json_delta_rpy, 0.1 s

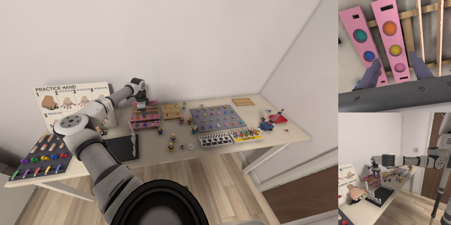R 825 60 71, 0 0 -100, 100 -3 0, 59. Base. Head -10 45. Camera 250 -14 627, 70 -12 -71, -17 -98 0

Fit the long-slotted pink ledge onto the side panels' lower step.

{"arm": {"position": {"x": 0.1, "y": 0.4, "z": -6.9}}}
